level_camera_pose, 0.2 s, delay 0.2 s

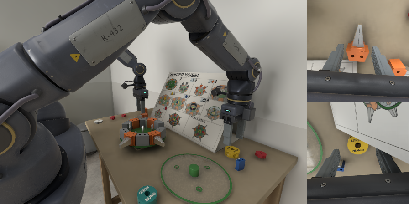R 266 236 436, 0 100 0, 85 0 53, 65. L -75 235 772, 0 100 0, -46 1 89, 50. Base. Camera 300, 0 24 97, 100 2 0
R566559359500600500585500553065 L481559443500600500454501589050 B500500500

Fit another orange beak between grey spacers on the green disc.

L481561443
